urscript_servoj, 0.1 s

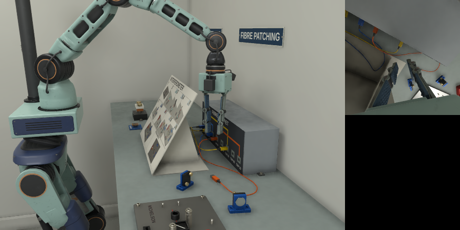R joints 22 42 -1 81 -4 57 -64, 559 -234 137, -3 -7 -100, 70 -71 3, 32. Torso joints 405. Base. Camera 226 -1198 460, 19 95 -27, 98 -20 -1
servoj([0.3777, 0.7270, -0.0092, 1.4152, -0.0760, 0.9996, -1.1177])
rq_move(196)
set_torso([0.405])
set_base([0.000, 0.000, 0.0000])

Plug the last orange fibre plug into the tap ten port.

servoj([0.4566, 0.7569, 0.0344, 1.3859, -0.1002, 0.9874, -1.3170])
set_base([0.000, 0.000, 0.0001])
